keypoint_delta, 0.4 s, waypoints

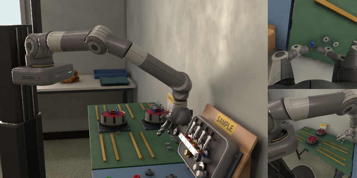R 201 552 1332, 0 100 0, -46 0 89, 22, tips 0 -24 158, 30 125 157, 0 22 160, -30 125 157. Base. Camera 594, 0 22 98, 100 1 0

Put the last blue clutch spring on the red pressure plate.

R500519500498499504502499496t500500500i500499500m500500500r500500500
